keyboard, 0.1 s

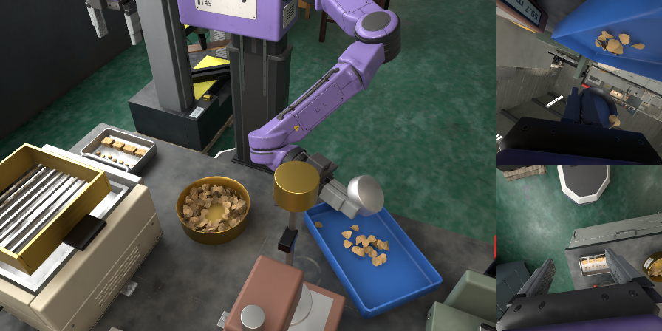R -325 422 892, 0 100 0, 91 0 -42, 94. L 178 552 447, 72 14 -68, 65 23 73, 8. Camera 668, -2 70 71, 100 3 0

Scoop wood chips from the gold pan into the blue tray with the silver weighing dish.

L> j1 x2
